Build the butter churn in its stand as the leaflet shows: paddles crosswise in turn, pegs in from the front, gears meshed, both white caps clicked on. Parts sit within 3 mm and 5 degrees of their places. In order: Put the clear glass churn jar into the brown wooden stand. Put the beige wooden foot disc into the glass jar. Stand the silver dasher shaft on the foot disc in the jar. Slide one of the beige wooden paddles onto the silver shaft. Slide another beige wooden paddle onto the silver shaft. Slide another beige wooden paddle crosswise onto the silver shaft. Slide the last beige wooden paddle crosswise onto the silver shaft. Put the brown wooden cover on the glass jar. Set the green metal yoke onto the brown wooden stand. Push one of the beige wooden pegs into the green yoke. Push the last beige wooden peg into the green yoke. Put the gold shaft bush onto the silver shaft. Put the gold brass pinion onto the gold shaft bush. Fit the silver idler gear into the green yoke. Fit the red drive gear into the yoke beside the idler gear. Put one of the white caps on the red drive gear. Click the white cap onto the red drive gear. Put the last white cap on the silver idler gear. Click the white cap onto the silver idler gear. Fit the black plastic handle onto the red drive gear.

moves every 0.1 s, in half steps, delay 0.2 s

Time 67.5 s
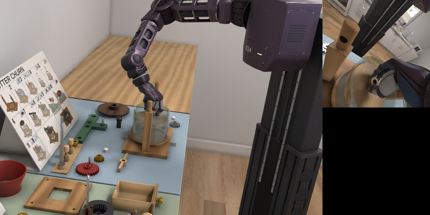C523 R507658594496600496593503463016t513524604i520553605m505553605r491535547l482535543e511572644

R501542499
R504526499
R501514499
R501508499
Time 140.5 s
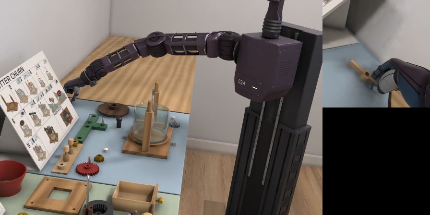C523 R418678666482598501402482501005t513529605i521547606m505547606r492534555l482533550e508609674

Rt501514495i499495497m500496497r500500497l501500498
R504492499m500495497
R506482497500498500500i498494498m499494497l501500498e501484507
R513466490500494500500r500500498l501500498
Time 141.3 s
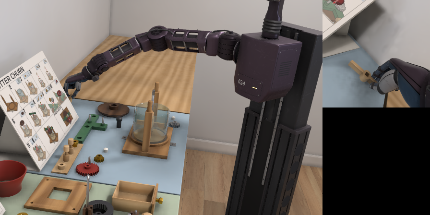C523 R422669662482598500402483493003t512531604i520547606m505547605r492533551l483533546e511602682

R560424441499464499500
R561426440499462499500
R563428441499462499500i499493497r500501498l500501499
R564428443499462499500
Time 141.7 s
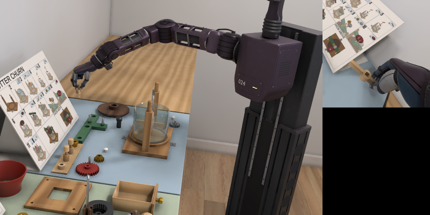C523 R433653651483598495407482469003t512531605i520547606m505547605r492533549l482533544e519597693

R566428441499462499500
R567430440501462499500
R567432440501462499500
R569438441499464499500t501513495i499494498r499501499l500501499
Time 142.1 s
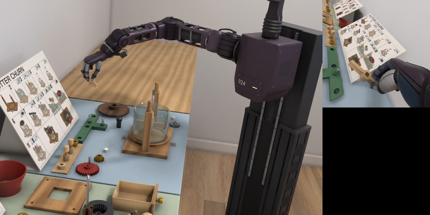C523 R447639639484598491418482445003t512531605i520547605m505547605r492534548l482534543e523596699

R571442439499464499500
R574450436500464497500
R579456432500462497500
R580460430499462499500
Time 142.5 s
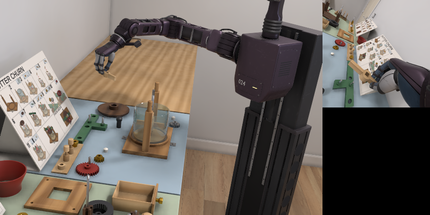C523 R461627627488598488434482427003t512531604i520547605m505547605r491535547l482535543e524595700

R580464430499464499500
R580472430499464499500e487484484
R581484429499466499500e485482479
R581498429501466499500e480482474
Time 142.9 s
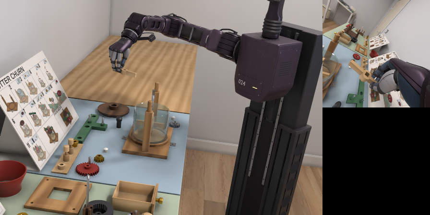C523 R477620613491598484455482412003t512531604i520547605m505547605r491535547l482535543e522593697

R581508429501468499500e478486471
R576514434499470499500e479486470
R561520446499476499500
R544520462499482499500
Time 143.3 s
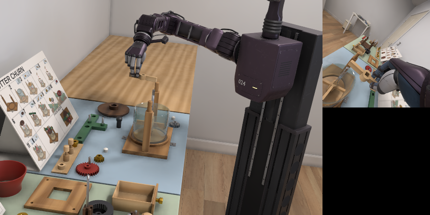C523 R494621598495599484476483404003t512531604i520547605m505547605r491535547l482535543e518589692

R526516478
R513510490500496500500
R504504496500498500500
hold
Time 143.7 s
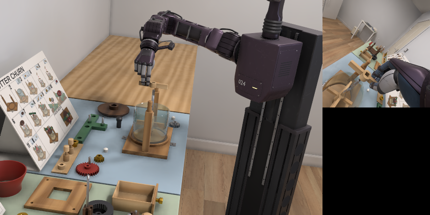C523 R500624593497598483484483403003t512531604i520547605m505547605r491535547l482535543e515588688

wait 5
R501500499
hold
hold
R503502500503498500500
R501506501506496500500
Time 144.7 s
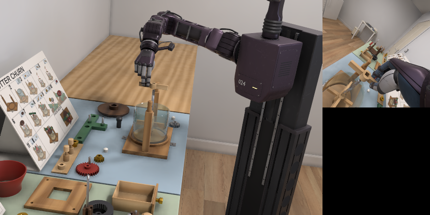C523 R500624593497598483485483403003t512531604i520547605m505547605r491535547l482535543e515588688

R503512503508494500500
R504520501510494499500
R504532501508494500500
R503542500
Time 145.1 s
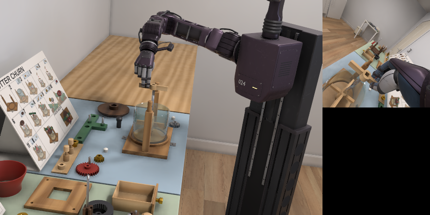C523 R500627594498599488488488401003t512531604i520547605m505547605r491535547l482535543e515588687

R501556499
R501564499
R501564499
R503558497
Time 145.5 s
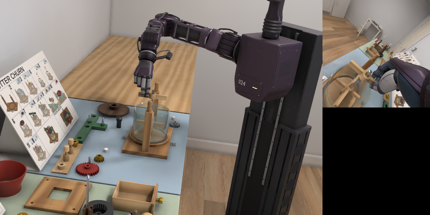C523 R500638594498599490490490401003t512531604i520547605m505547605r491535547l482535543e514591686

R503548497
R503538500
R503530500
R503526500
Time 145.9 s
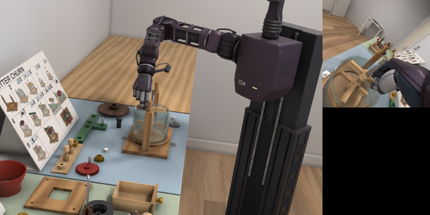C523 R500649594498599490490490401003t512531604i520547605m505547605r491535547l482535543e513594685

R501518499
R501512499
R501506499
hold
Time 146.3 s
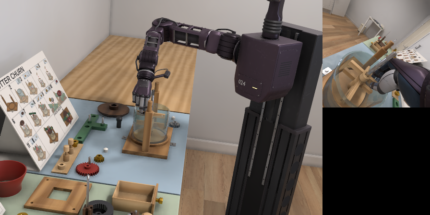C523 R500653594498599490490490401003t512531604i520547605m505547605r491535547l482535543e513596685

hold
Rt501509497i499495498m500496498r500501500
Rt500503499i500498499m500499499
Rt500499500i500501500m500501500r500499500
Rt500497500i500504500m500503500r500499500
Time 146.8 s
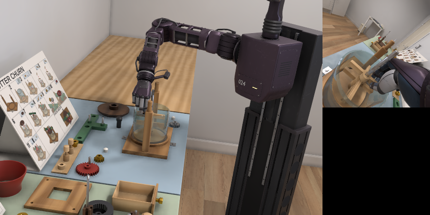C523 R500654594498599490490490401004t512530604i520547605m505547605r491536547l482535543e513596685

Rt500495500i500505500m500505500
Rt500495500i500506500m500506500r500500503l500499503
Rt500497500m500504500r500499503
Ri499502500r500499506l500498505
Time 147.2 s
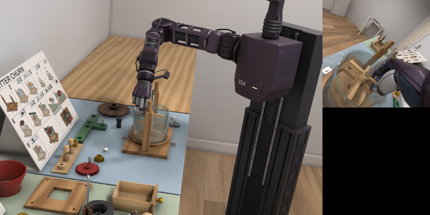C523 R500653594498599490490489401014t512526605i520552605m505552605r491535548l482535543e513596685

Rt501495500i499505500m501505500l500499502
R504490499t500484500i500516500m501517500
R503478500t500482500i500518500m500518500r500500502l501500501
R499460504m500513500r500500502
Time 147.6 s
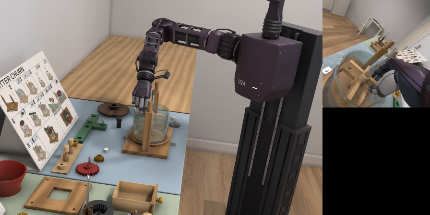C523 R500653594498599490490489401027t513520605i520559606m505559605r491533553l481533547e513595685

R494446514503498500500e511480514
R486438528503496500500l500500501
R477434545503494500500l500500501
R468440562504490499500l500500501
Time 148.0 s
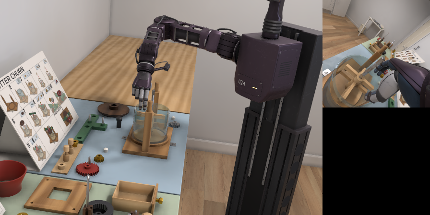C523 R498643597498600491491491401053t512506605i520572605m505572605r492533555l482533548e515592688

R460452573506488500500l500500501
R455474577506486500500l500500501
R452494580507486499500
R452520580507488499500
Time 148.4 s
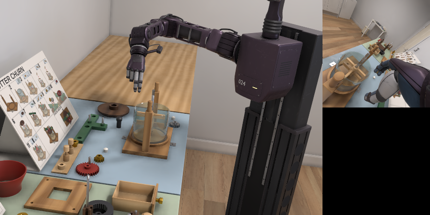C523 R490633612499600493499493400054t512506605i520573605m505572605r492533555l482533549e520593696

R454536579506490500500
R457550579506492500500
R458556577506492500500
R461560575504492501500
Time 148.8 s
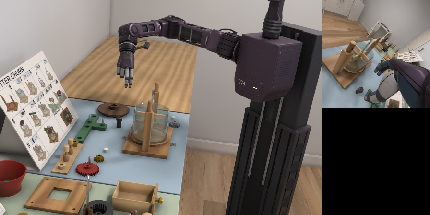C523 R480639629500600497507497400054t512506605i520573605m505572605r492533555l482533550e523596699

R464564569504494501500
R468572568504496501500
R472574561
R478568552501498501500
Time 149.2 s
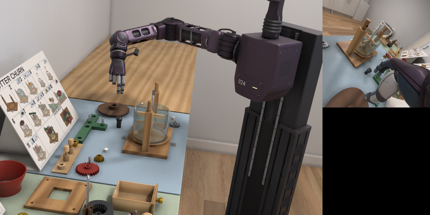C523 R472653644500600499512499401054t512506605i520573605m505572605r492533555l482533550e523598699

R484558541
R490540524501498501500
R494526511
R500510503
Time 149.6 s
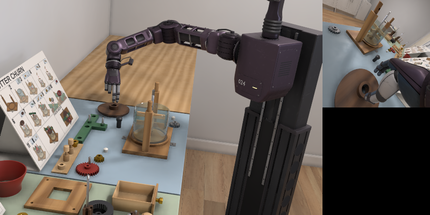C523 R468666654500600499513499401054t512506605i520573605m505572605r492533555l482533550e521599696

hold
hold
R501498499
hold
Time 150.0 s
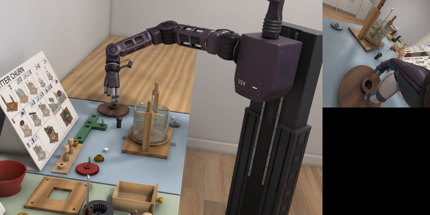C523 R468667654500600500513500401054t512506605i520573605m505572605r492533555l482533550e521600696

hold
R501510499
R501520501501498499500e490498490
R501526501e487500484
R501526499t500505500i500495500m500495500
R503524500
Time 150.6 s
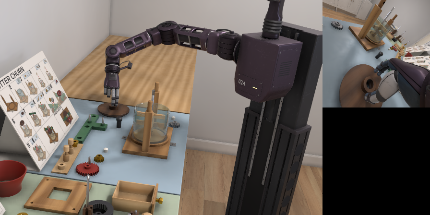C523 R468670655500600500514500401054t512506605i520573605m505572605r492533555l482533550e519600694

R501514499i500495500m500495500
R501506499t500504500i500495500m500495500
Rt500504500i500495500m500495500
Rt500504500i500495500m500495500
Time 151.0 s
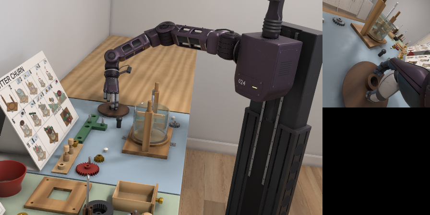C523 R468674655500600500514500401044t512510605i520567605m505567605r492533555l482533550e518601693

Rt500504500i500495500m500495500
Rt500504500i500495500m500494500
Rt500503499i500499499m500498499
Rt501510498i500496499m500496498r500501499l501500499
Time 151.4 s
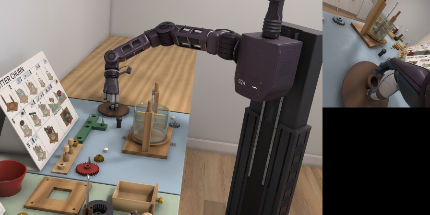C523 R468675654500600500514500401036t512513605i520562606m505562606r492533555l482533550e518601693

R501492499t501518496i499493498m500494497r500500497l501500498
R503482497t501519496i499492498m500492497
R507462490i499490498m500491497r500500498l501500498
R512438480r500500498l500500498
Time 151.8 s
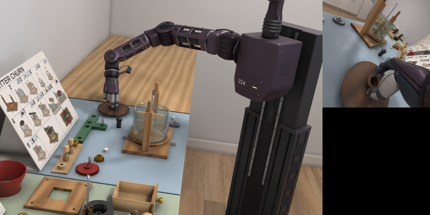C523 R468673655500600500514500401033t512516604i520561605m505561605r492534553l482533548e519600693

R514416469500502500500r500500498
R519406459500504500500r500500498l500500498
R525400451500504500500
R527400445500504500500t502518497r500500498l500501498
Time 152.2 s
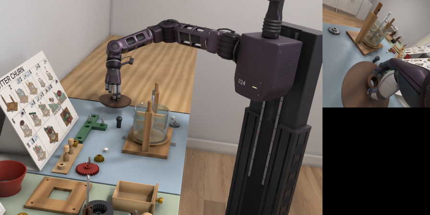C523 R470658649500600500513500401033t512515604i521561605m505561605r492533551l482533546e523598698

R529402441500504500500
R530406440500504500500
R532410435499504499500t502518496r500501499l500501499
R533414434499506499500
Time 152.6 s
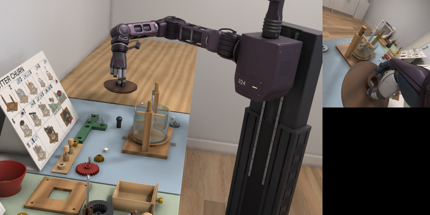C523 R476637637499600501510501400033t512515605i521561605m505561605r492533549l482534544e524595699

R539424428499508499500
R549442424500510500500e487478481
R559460417500512500500t502518496m500491498r500501499e485476479
R566476410499514499500e483480477
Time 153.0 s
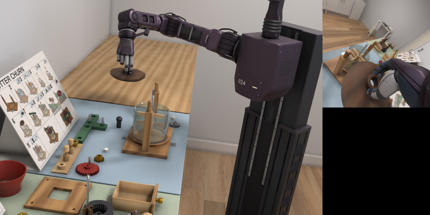C523 R484622623500600500504500400033t512515605i521561605m505561605r492534548l482535543e521591696

R570486409499514499500e479480470
R570490409499514499500e475474460
R566498416499514499500e475474457
R556506431499512499500e479480462
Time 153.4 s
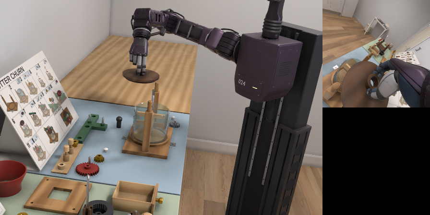C523 R498618604500600500494500400033t513515605i521561605m505561605r492535548l482535543e516586689

R540510452e486486474
R524512473
R514510489500502500500
hold
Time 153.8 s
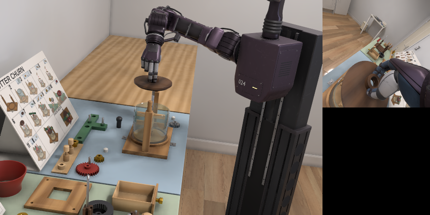C523 R506620593500600500489500401033t513515605i521561605m505561605r492535548l482535543e513583682

hold
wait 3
R501506499
R501514499
R501528499
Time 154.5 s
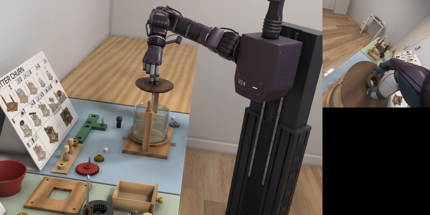C523 R507621593500600500488500401033t513515605i521561605m505561605r492535548l482535543e512583682

R503542500
R503558500
R503568500
R501566499
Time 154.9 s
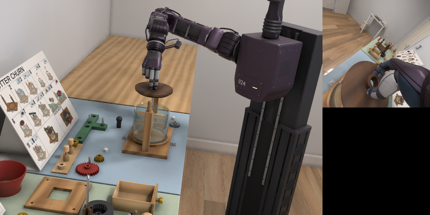C523 R507628593500600500488500401033t513515605i521561605m505561605r492535548l482535543e512586682

R503556500
R503540500
R503524500
R501512499
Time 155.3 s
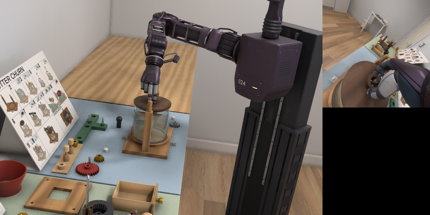C523 R507641593500600500488500401033t513515605i521561605m505561605r492535548l482535543e511590682

R501506499
hold
hold
hold
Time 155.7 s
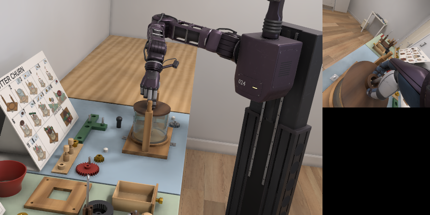C523 R507644593500600500488500401033t513515605i521561605m505561605r492535548l482535543e511591682

R501500499t501510499i499495500m500496499
Rt500499500i500499500m500499500
Rt500498500i500502500m500502500
Rt500496500i500504500m500504500
Rt500493500i500509500m500510500r500500501l500500501
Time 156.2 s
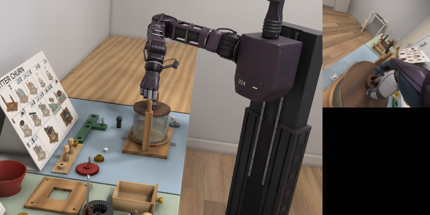C523 R507644593500600500488500401036t513513605i521562605m505561606r492535548l482535543e511591682

Rr500500503l500499503
Rt500497500i499505500r500499503
Rm500501500r500499506l501498503
R504494499l501499503
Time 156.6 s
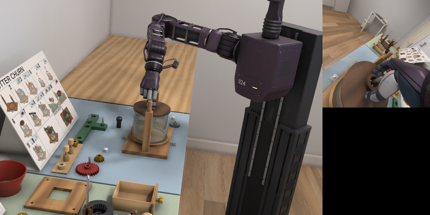C523 R507644593500600500488500401051t513507605i521570605m505571606r492535550l482534546e511591682

R504484499l501499502
R501466499r500500502
R501446499l500500501
R497438500501502501500l500500501e504476501
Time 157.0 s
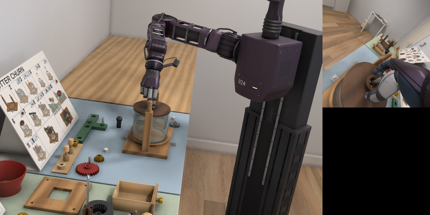C523 R507640593500600500488500401050t513508605i520571605m505570606r492534555l483533548e511590682

R489440503501508501500l500500501e506474503
R476456504501518501500l500500501
R462480507501526501500
R452502508503532503500t500503500i500499500m500498500
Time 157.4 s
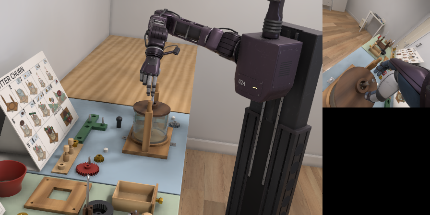C523 R504629594499600501482501402050t513508605i520571605m505570606r492534555l482533549e512585683

R448520509503536503500t500508500i500496500m500496499r500500499l500500499
R448530509503538503500t500503500i500498500m500498500r499500500l500501500
R448532509503540503500t500499500i501500500m500501500l500500501
R448534509503540503500i500502500r500500501l500500501
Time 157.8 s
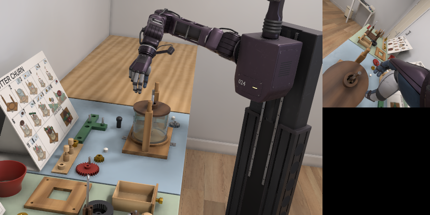C523 R493632596499600503458502409042t513513605i520568605m505568605r492534555l482533549e512586682

R448534509504540504500
R448534509504538504500
R446534511503540503500
R448534509503540503500e489502477
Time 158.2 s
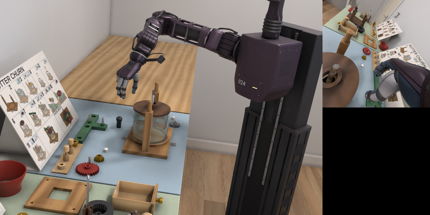C523 R481639598498600506433503426047t513510605i520570605m505569605r492534556l482533550e510588679

R448534509504540504500e488500473
R448532509504538504500
R448534509504538504500
R449538511503538503500
